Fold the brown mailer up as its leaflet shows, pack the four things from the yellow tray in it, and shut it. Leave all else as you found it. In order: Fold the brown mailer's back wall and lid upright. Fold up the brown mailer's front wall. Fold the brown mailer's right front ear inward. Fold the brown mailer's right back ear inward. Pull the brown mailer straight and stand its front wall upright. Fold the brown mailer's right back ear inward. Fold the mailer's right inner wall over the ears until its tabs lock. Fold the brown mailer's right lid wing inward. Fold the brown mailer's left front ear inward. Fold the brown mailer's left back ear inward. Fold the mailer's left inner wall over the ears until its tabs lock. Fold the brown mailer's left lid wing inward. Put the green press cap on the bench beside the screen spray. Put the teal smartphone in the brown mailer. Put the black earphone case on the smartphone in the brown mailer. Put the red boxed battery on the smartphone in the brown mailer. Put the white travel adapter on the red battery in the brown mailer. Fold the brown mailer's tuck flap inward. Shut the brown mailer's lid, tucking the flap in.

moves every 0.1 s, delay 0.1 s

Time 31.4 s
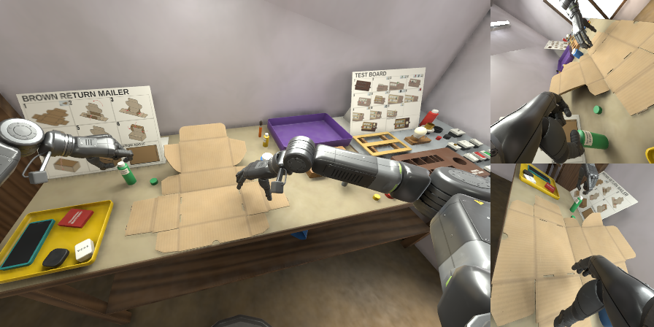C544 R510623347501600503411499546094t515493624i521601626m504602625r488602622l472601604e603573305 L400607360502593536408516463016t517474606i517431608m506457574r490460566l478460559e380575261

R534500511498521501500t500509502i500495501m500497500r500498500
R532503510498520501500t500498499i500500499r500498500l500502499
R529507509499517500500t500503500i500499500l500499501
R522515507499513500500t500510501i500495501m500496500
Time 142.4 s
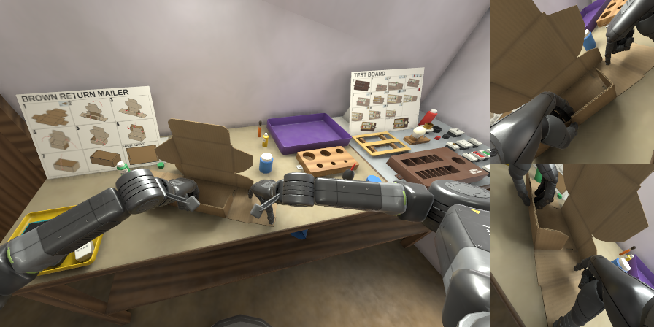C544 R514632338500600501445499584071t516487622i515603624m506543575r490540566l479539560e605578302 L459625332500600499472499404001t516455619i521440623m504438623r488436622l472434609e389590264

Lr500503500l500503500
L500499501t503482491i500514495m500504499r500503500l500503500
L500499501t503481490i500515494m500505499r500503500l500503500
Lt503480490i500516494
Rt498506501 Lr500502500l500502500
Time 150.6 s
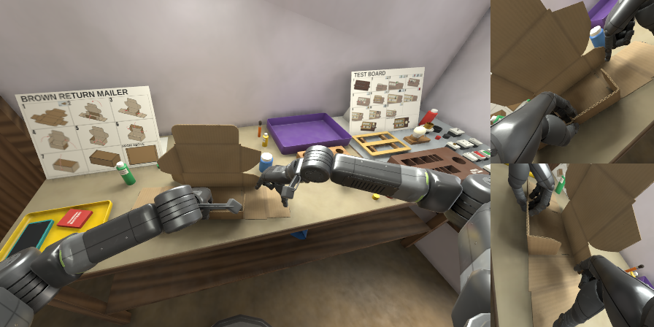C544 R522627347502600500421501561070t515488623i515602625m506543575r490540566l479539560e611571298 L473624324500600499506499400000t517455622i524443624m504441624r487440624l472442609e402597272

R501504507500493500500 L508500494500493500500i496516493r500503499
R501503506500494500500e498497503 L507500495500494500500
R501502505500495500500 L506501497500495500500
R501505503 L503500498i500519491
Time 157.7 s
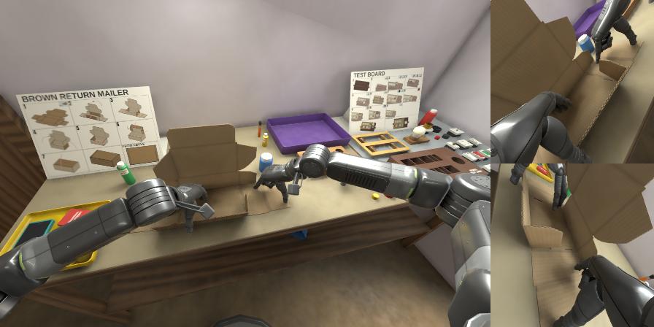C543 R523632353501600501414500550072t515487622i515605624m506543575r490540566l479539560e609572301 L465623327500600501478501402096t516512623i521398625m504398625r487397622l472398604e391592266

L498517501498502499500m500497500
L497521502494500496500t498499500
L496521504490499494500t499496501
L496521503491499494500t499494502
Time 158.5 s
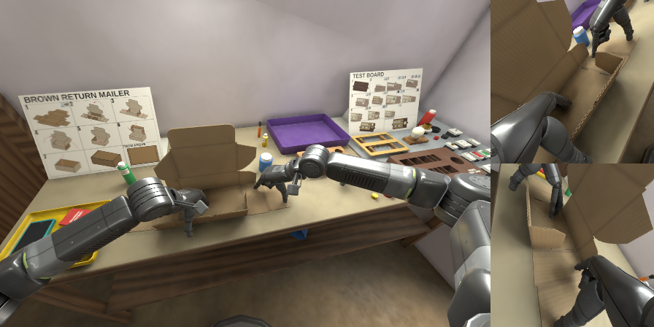C543 R523633354501600501414500550071t514489622i515606624m506543575r490540566l479539560e608572302 L465630328506599491476492403096t517512622i521395624m504392625r487394622l472396602e391595266

Ri503501500 Lt496495501m500502501
Lm500503501
Ri503502499
Rt500504501 Lt496498500
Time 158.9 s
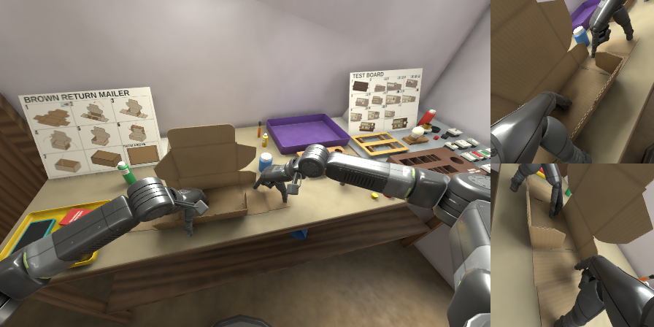C543 R523632354501600501414500550071t514488622i515606623m506543575r490540566l479539560e608572303 L465630328506599491476493403096t517509623i521395624m504393625r487394622l472396602e391595266

Lt495499500
Rt501504501 Lm499503501
Ri503502499 Lt496499500
hold
Ri503503499 Lm499503501
hold
Ri502503498 Lm499503501
hold
Ri502503498
Rt501503500 Lm500504501
hold
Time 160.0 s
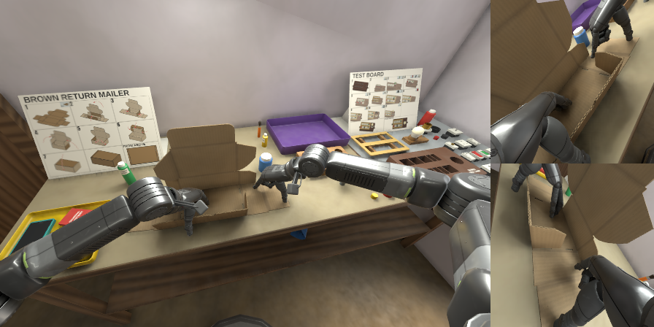C543 R523632354501600501413501550071t515489623i516607623m506543575r490540566l479539560e608572303 L465630328506599491476493403096t515508623i521395624m504393625r487394622l472396602e391595266

Ri502504498
Rt501504501 Lt497499500
hold
hold
hold
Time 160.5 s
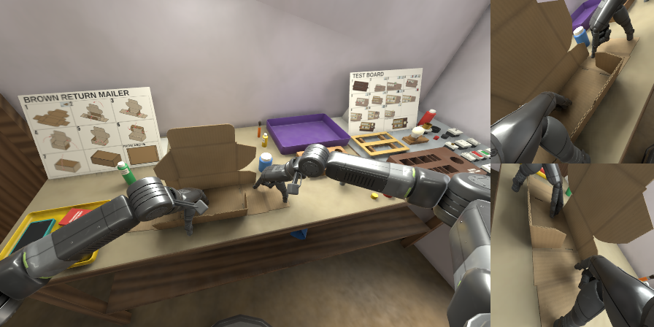C543 R523632354501600501413501550072t515488622i516607623m506543575r490540566l479539560e608572302 L464630328506599491476493403096t515508623i521395624m505394625r487394622l472396602e391595265

Ri501504498 Lm498502501
Lt500499500m497499502
Lt501500500
Ri501505497 Lm497498503
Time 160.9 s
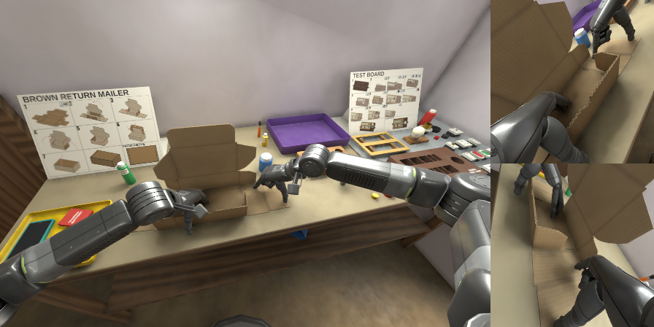C543 R523632353501600501413500550072t515488622i516607623m506543575r490540566l479539560e608572302 L465631328507600495476497403096t513508623i521395624m505397624r487394622l472396602e390595264

Lt501500500m497498503
Lt501500500m497497503
hold
Lt500499500m497496502
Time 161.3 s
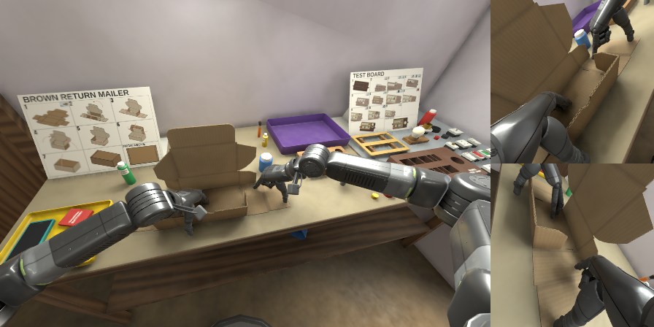C543 R523632353502600501413501550072t515489622i515607623m506543575r490540566l479539560e608572302 L465631328507600496476498403096t515508623i521395624m505397625r487394622l472396602e390596263

Lt500499500
Lm496495502
hold
Lm496494502
hold
Rt502504501 Lm497493501
hold
Lm496492501
hold
Lm496491500
hold
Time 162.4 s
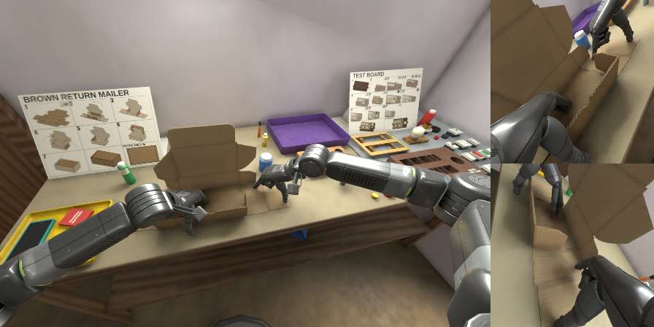C543 R523632354502600501413501550072t515489623i515607623m506543575r490540566l479539560e608572302 L465631328507600497475499403096t516508623i521395624m504396626r487394622l472396602e390596263

Lm497490500
Lm497490500
hold
Lm497489499
hold
hold
Lt499499500m497489499
Ri502505497 Lm497488499
hold
hold
hold
Lm497488499
Lm497487499
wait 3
L497509500m496486499e501495505
L497501499492500501500
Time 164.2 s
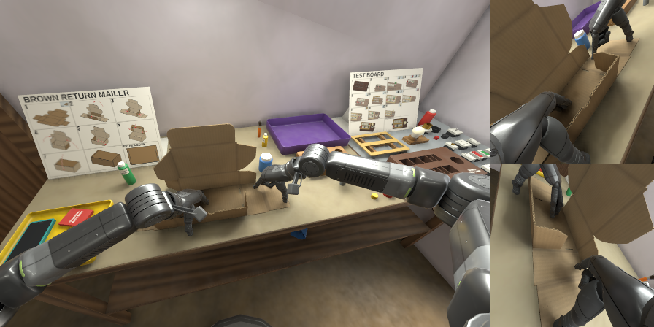C543 R523632354502600501413501550072t515489623i515608623m506543575r490540566l479539560e608572302 L465631328507600496476498403096t516507623i521395624m504394625r487394622l472396602e390595263

L498496501
Rt502504501 L499493504m499494499
L498494507497501500500m500502500
L497498509m503510501
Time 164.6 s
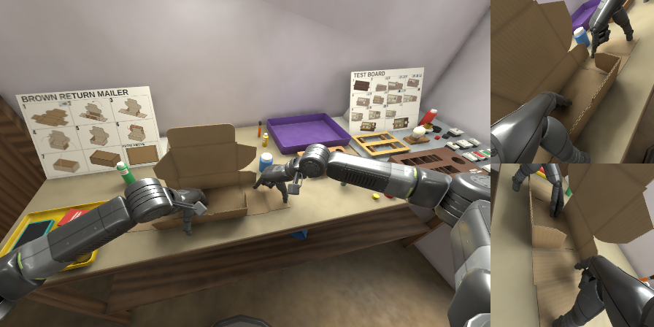C543 R523632353501600501413501550072t517488622i516607623m506543575r490540566l479539560e609572300 L464629327506599491475493403096t515507623i521395624m501381624r487394622l472396602e390593264

Rt500504501 L497506507m503512501
Ri501504498 L498512503m503509501
Rt499504501i501504498 L498517499t500499501
L498520497
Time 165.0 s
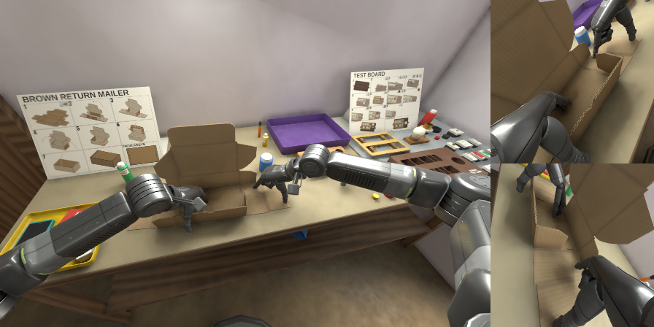C543 R523633353502600501413501550072t516489623i515608623m506543575r490540566l479539560e609572301 L464631330506599492475493403096t516508623i521395624m504393625r487394622l472396602e390593265

L498519496m500501501
Ri501503498 L498518496t500498500
Lm500503502
Rt500503501
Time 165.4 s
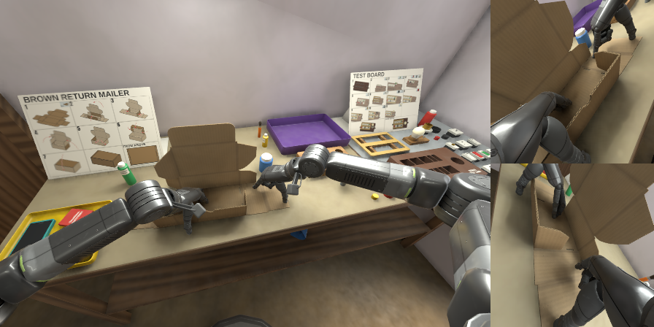C543 R523633353502600501413501550072t515489623i515608622m506543575r490540566l479539560e609572302 L464631329507600496475497403096t516508623i521395624m504392624r487394622l472396602e390595263

Lm500504503
Ri502503499 Lm500504503
Rt500503500 Lm500505503
Ri502502499 Lm500505504
hold
Lm500506504
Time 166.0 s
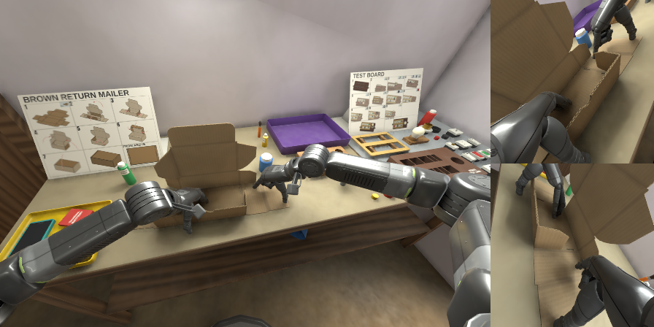C543 R523633353502600501413501550072t515489622i515609622m506543575r490540566l479539560e609572302 L464631330507600496475498403096t516508623i521395624m504392624r487394622l472396602e390595263

Rt500503501i503501499
hold
Ri503501499
Lt499499500m500506503
hold
hold
hold
Lm501507503
hold
hold
hold
Rt499504501
hold
Ri502502499 Lm500508503
hold
hold
hold
hold
hold
Lm500509503
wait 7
Lm501510504
hold
Lt499499501
Lm500510503
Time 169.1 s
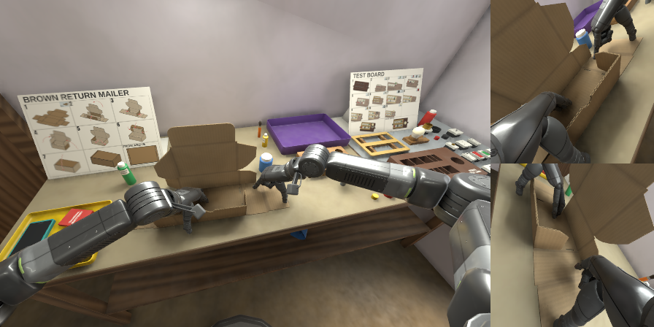C543 R523633353502600501414501550072t515489623i515608623m506543575r490540566l479539560e609572302 L464631330507600497475499403096t516508622i521395624m504394626r487394622l472396602e390595263

hold
Ri501502499
Lt499499500
Lm500509502
Rt499503500
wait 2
Rt499504501
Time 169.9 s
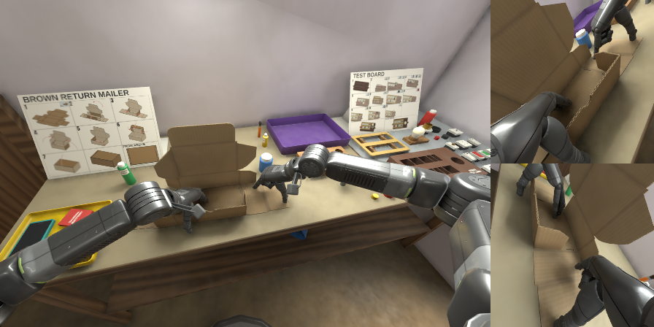C543 R523633353502600501414501550072t515489622i515608623m506543575r490540566l479539560e609572302 L464631330507600497475499403096t515508623i521395624m504394625r487394622l472396602e389595263

Ri502501499 Lt500499500
hold
Lm500510503
hold
hold
Ri502502499
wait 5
Rt498504501
hold
Ri503502499
hold
L498516497492501501500
L496516497492504501500
L494516497492507501500m501510503
L493517497492509501500t500499500
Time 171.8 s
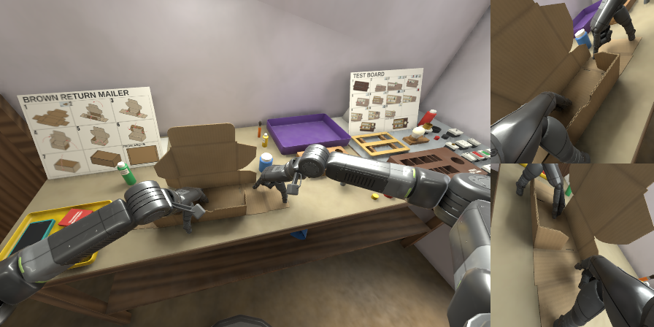C543 R523633353501600501414501550072t515489623i515608623m506543575r490540566l479539560e609572302 L463631330506600497473499404096t515508623i521395624m503394625r487394622l472396602e389594263

L493517498492510500500
Ri502502499 L493516498492510500500
L493516498492509501500
L494516498492508501500
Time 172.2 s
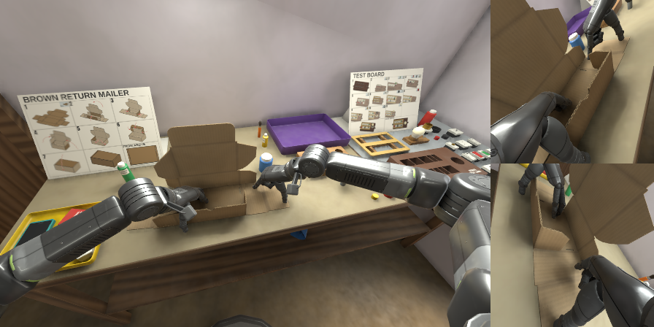C543 R523633353501600501414501550072t515489623i515608623m506543575r490540566l479539560e609572302 L462631330506600496462499408096t516507623i521395624m504395625r487394622l472396602e387593262

Ri502502499 L495516498492506501500
L496516497492504501500m501508503
Ri502502499
hold
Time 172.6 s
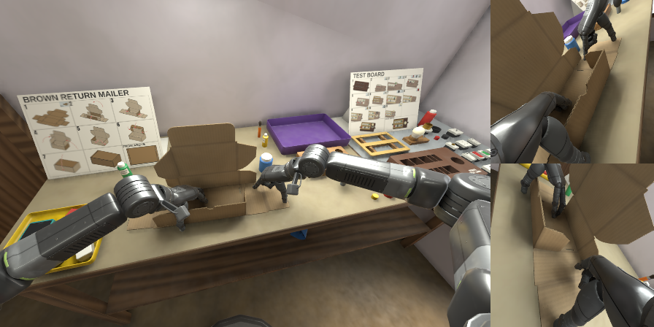C543 R523633353502600501414501550071t515489623i515608623m506543575r490540566l479539560e609572302 L460631331506600496454499411096t516507623i521395624m504395625r487394622l472396602e386592261

Lm501507503
hold
Rt499503500
Lm501506503
Lt498500501
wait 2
Rt499504501 Lt499499500m501506503
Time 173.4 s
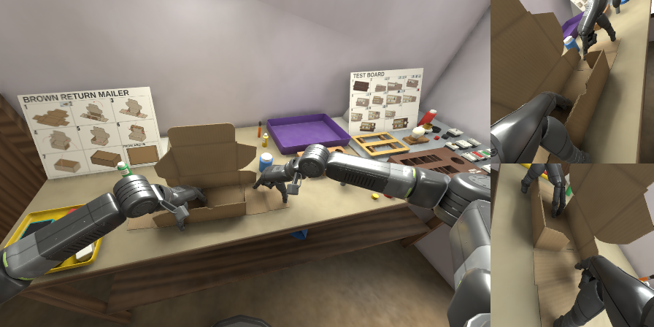C543 R523633353502600501414501550072t515489622i515608623m506543575r490540566l479539560e609572302 L460631331506600496454499411096t515508623i521395624m504395625r487394622l472396602e386592261

hold
Ri502501499 Lm501505503
Lm501505502
hold
Lm501504502
Rt498505501
hold
Rt498504501
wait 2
Lm501504503
Lm501503502
hold
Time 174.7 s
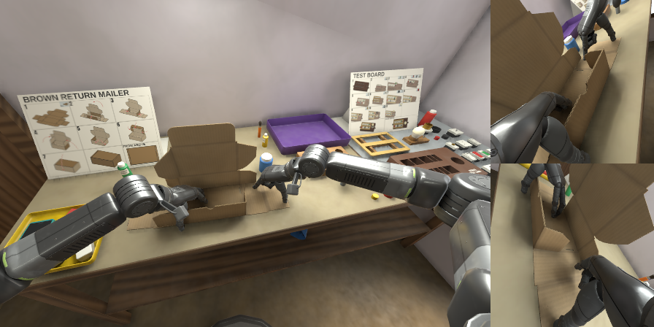C543 R523633353501600501414501550072t515489623i515608623m506543575r490540566l479539560e609572302 L460631331506600495454499411096t515507623i521395624m504394625r487394622l472396602e386592261

hold
hold
Lm500503503
Ri502502499
hold
Rt499503500
hold
hold
Lm501502502
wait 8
Lm500501502
hold
hold
hold
hold
hold
Lm501501501
hold
Ri501502499
hold
hold
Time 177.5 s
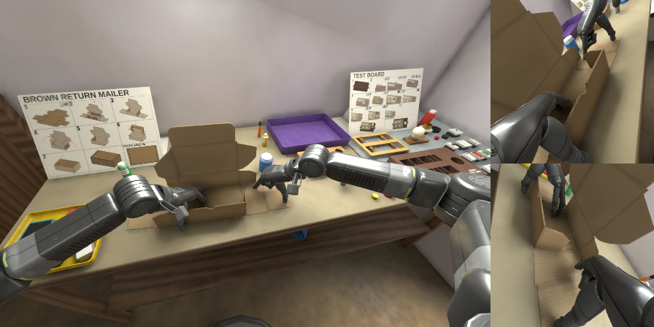C543 R523633353502600501414501550072t515489622i515608623m506543575r490540566l479539560e609572302 L460631330506600495454498411096t515507623i521395624m504394625r487394622l472396602e386592261

Lm501501503
hold
hold
Ri502501499
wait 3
R501499500 L499516497m500501502
R501489500499500501500i502501499 L499516496
R503486502496505503500i503501499 L499516495
R504489504492511505500t501498501i500501500 L499516494
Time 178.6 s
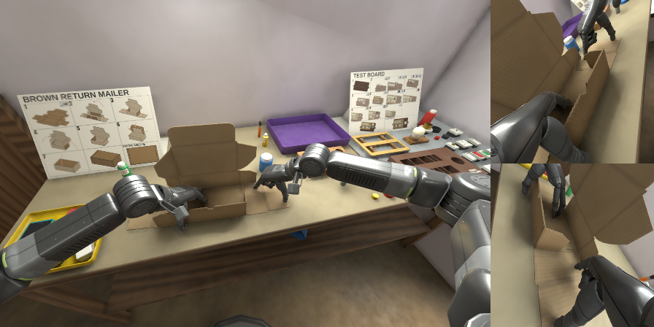C543 R523630352501600500414501551068t514491623i516605624m506543575r490540566l479539560e610571301 L460631330506600496454499411096t515507623i521395624m504394625r487394622l472396602e386592261

R506494505489514505500t501496501i499501500
R507495505488515506500
R507495505488515506500i499500500 Lm502503503
R507496505488515506500
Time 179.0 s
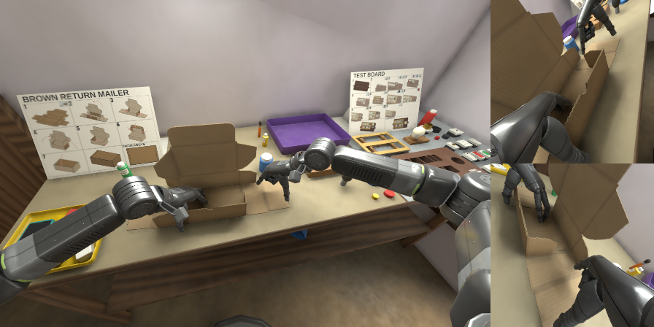C543 R526627353492599487424503565071t515488623i516605624m506543575r490540566l479539560e611570299 L460631329506600496454499411096t515507623i521395624m503392625r487394622l472396602e386592260

R503496510489513505500e499496502
R499496516491511504500 Lm503503502
R491497523494507502500 Lm503504502
R484501525
